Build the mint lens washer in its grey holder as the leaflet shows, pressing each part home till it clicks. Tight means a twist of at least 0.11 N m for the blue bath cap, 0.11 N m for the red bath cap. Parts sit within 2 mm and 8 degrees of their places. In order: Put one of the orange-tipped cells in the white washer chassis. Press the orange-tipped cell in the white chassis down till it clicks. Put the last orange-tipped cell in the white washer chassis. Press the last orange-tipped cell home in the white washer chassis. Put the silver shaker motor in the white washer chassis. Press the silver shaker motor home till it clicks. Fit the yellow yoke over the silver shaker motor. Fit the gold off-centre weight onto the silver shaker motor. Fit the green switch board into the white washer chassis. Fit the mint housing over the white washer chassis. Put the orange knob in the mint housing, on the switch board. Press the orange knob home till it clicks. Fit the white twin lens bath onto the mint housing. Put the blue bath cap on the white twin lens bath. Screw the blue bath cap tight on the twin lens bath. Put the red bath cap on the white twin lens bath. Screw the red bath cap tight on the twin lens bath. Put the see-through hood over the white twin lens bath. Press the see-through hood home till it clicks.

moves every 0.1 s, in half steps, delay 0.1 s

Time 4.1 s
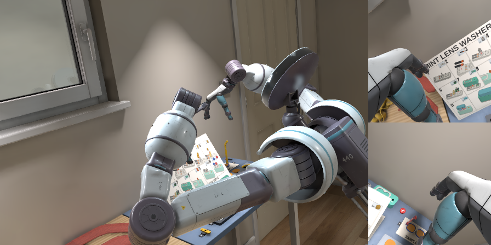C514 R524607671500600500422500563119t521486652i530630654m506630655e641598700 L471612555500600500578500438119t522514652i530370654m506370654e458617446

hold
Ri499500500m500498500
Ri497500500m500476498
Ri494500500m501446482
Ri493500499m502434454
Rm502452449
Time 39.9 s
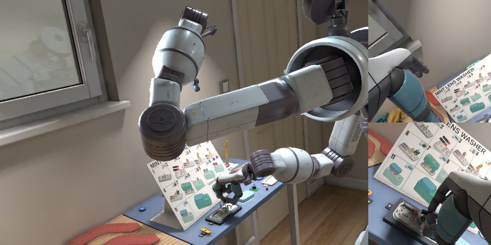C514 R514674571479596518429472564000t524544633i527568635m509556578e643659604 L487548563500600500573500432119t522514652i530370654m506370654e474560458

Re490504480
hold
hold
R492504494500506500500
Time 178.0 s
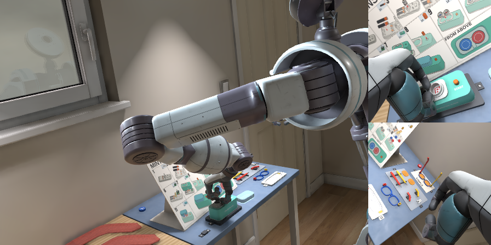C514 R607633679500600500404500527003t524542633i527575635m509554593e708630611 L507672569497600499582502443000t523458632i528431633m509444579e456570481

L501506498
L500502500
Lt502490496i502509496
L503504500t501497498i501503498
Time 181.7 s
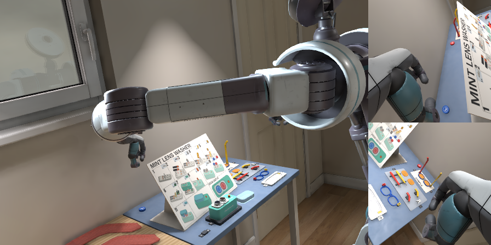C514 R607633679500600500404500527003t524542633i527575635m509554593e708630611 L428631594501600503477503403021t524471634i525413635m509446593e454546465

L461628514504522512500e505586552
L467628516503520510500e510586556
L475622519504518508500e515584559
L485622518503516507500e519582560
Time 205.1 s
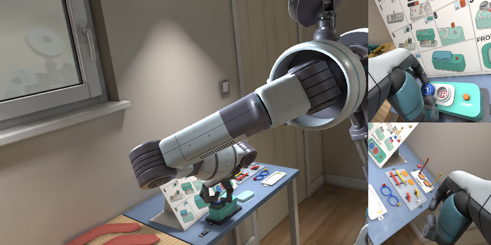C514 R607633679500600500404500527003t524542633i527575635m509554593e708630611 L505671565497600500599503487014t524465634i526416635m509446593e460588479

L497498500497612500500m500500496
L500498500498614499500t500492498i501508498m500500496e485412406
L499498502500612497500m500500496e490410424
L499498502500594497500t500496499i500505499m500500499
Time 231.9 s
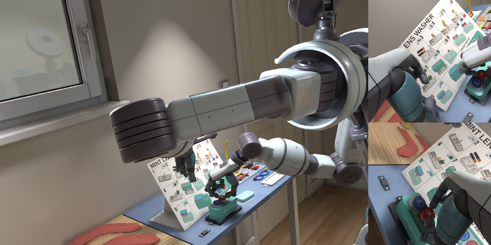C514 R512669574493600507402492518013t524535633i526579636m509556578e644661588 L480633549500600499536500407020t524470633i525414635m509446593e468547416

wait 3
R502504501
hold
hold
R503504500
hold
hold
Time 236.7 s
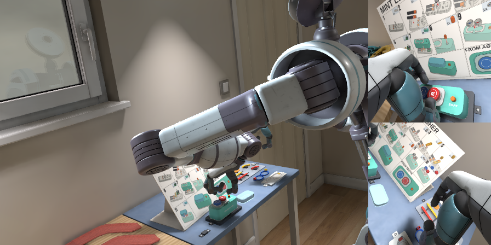C514 R566644636499600501403499524021t524529633i525586635m509554592e696632620 L511665571497600501599503489021t524471633i525413636m509446593e460584492

R540502548
R522506528498500499500
R509504511498500499500
L500500500
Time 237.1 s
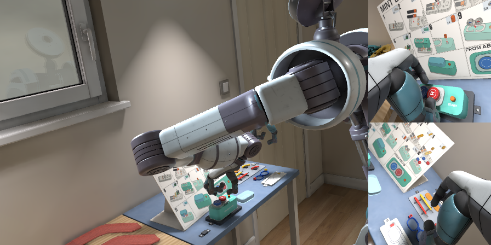C514 R573644645500600500403500524021t524529633i525586635m509554592e705624621 L511665571497600501599503489021t524471633i525413636m509446593e461584492

hold
hold
hold
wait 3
L500508500t500499500i500501500
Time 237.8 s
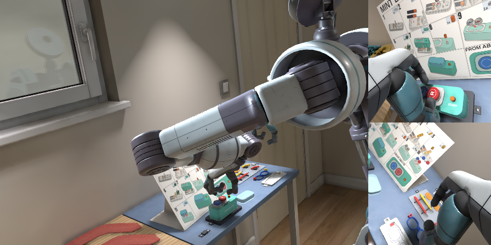C514 R574644645500600500403500524021t524529633i525586635m509554592e705624621 L511665571497600501599503489021t524471633i525413636m509446593e461584492

L500518500499500502500
L502522501
L500520503
L499518502
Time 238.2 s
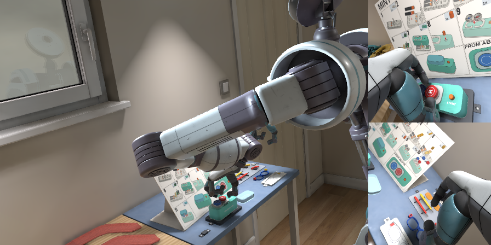C514 R574644644500600500403500524021t524529633i525586635m509554592e705624621 L511668571496600500599504489020t524470633i525414635m509446593e461586492

L500514500
L500508500
hold
hold
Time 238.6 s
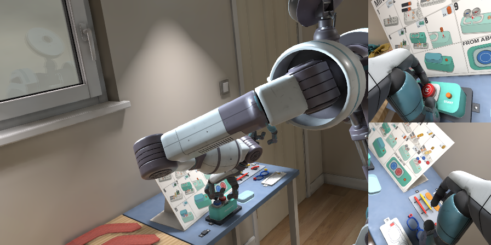C514 R573644645500600500403500524021t524529633i525586635m509554592e705624621 L511671571496600500599504489020t524470633i525414635m509446593e462588493

hold
Lt500497500i501504500
Lt500496500i501505500
Lt500496500i501505500
L500500500498510499500t500497500i500501500e496486499
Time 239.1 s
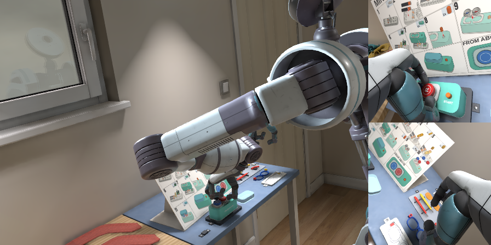C514 R573644645500600500403500524021t524529633i525586635m509554592e705624621 L511671571496600500599504489015t524467633i526417636m509446593e462588492

L499500502498548499500t500502500i500501500
L499500502497588500500t500500499i500504498m500500499e469420444
L498500499497610500500t500497498i501508497m500501496e467402423
L498498499498616499500t500493497i501509496e471400413
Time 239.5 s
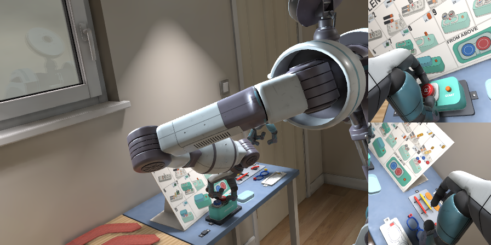C514 R573644645500600500403500524021t524529633i525586635m509554592e705624621 L511672572496600499587504450015t525467633i526419635m509446592e459580488

R501502498 L497498500497614498500i501507497m500500496
L497498500497608498500i501506498m500500497e485408435
L499496502500572497500t500498500i500503500m500500501
Lt500501500i500500501e500482473
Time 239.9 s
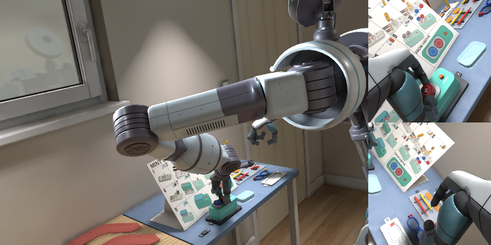C514 R574644644500600500403500524021t524529633i525586635m509554592e706624621 L510672572495600499527501404013t525466633i526420635m509446587e454561474

Lt500502500i500500499e503514475
L498498499501494498500i500499499
L501500498501460498500t500502500
L501502498503420500500t500503500i500498500
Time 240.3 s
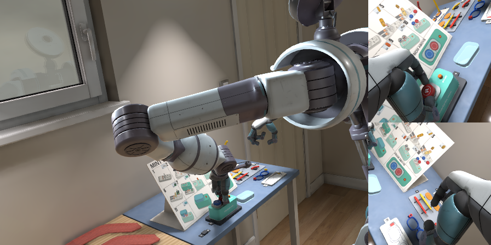C514 R574644644500600500403500524021t524529633i525586635m509554592e705624621 L510671572496600500526501403015t525468633i526418635m509447590e454560470

L504502498504394501500t500502500e515598555
L501500498504386501500t500500499i500498500e521596581
L503500500503384502500t500499500e528588598
L504500498500388503500i499500500m500499503e534582597
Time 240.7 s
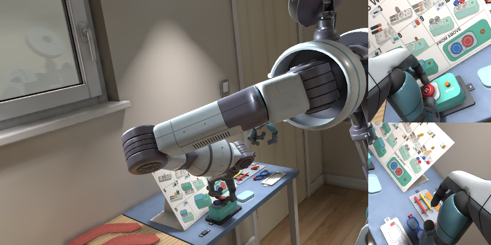C514 R574644644500600500403500524021t524529633i525586635m509554592e705624621 L511671572498600501578502438019t525470633i526416635m509447590e457577478

L504498501500420503500t499497501i500504500
L503502500499464504500t500495500
L500500500i500499500
L501500498499502502500i500498500
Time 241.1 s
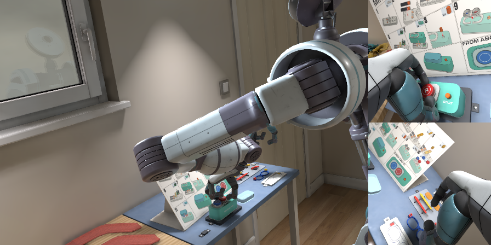C514 R574644645500600500403500524021t524529633i525586635m509554592e705624621 L511671572497600501599503489015t524467633i526418635m509446592e462589490

L500500500497534500500t500500499i501503499e486468485
L497500500497578500500t500498499i501508498m500500497e471430455
L496498502497606500500t500495498i501511497m500501496e464406426
L498500499497616498500i501508497e469402412
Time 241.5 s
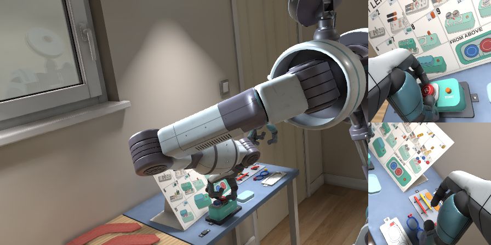C514 R574644645500600500403500524021t524529633i525586635m509554592e705624621 L511672572496600500590504456013t524466633i526419635m509446591e459583488

L498498499497616498500t500493498i501508498m500500496e476402412
L500500500497612498500m500500496e483406427
L500498500500584497500t500497499i500504499m500500499
L500498500502542497500t500501500i500500499m500500503
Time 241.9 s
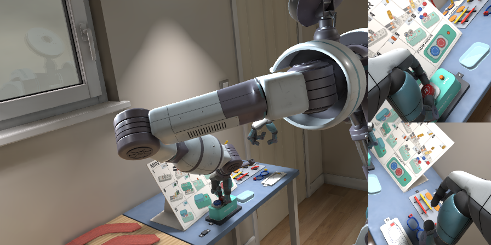C514 R574644644500600500403500524021t524529633i525586635m509554592e706624621 L511671572495600499539501408012t524465633i526419635m509446586e454563473

Lm500500503e500506476
L500498500501500498500t500501500i500500499e502520480
L498500499501470498500t500502500i500499500e504542491
L498498499503430500500t500503500i500499500
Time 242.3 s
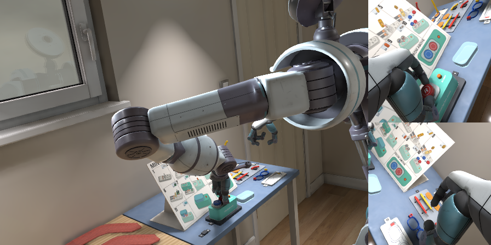C514 R574644644500600500403500524021t524529633i525586635m509554592e705624621 L511671572496600500522501402014t524467633i526418635m509446589e454561468

L502502497503400500500t500503500i500498500e516590550
L503500500504386501500t500501500e522594579
L504500501503384502500t500499500e527588600
L506502499502386501500t500499500i499498500m500500501e533584602
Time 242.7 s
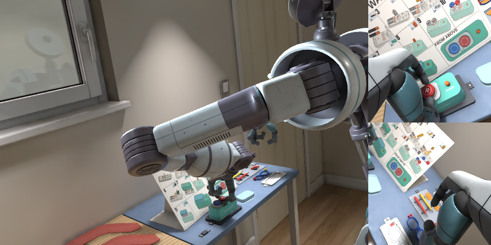C514 R574644644500600500403500524021t524529633i525586635m509554592e705624621 L511671572498600501581502441018t524470633i526416635m509446589e457577476

L504502498500410503500t500497500i500503500m500499504
L503500500499452504500t500495500i500504500
hold
Li500499500
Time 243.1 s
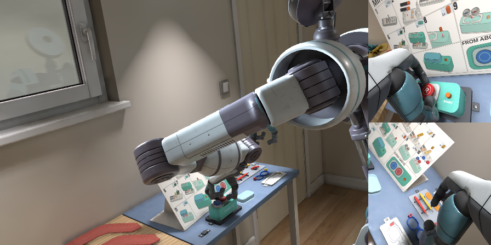C514 R574644645500600500403500524021t524529633i525586635m509554592e705624621 L511671572497600501599503488014t524466633i526418635m509445592e462590489

L500502500499522502500t500500499i500502499e490478493
L499502502497564500500t501497498i501506498m500500496
L496500502497600500500t501495498i502509497e465412431
L496498499496614499500m500500496e465400414
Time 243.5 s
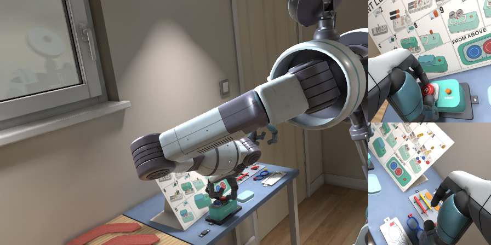C514 R574644645500600500403500524021t524529633i525586635m509554592e705624621 L511672572496600500592504461013t524465633i526418635m509445590e460586487

L498498499497616498500t500493498i501508497m500500496e472400412
L500500500497614498500m500500496e480404420
L500498500500596497500t500496499i500505499m500500499
L500498500501554496500t500499500i500501500m500500502
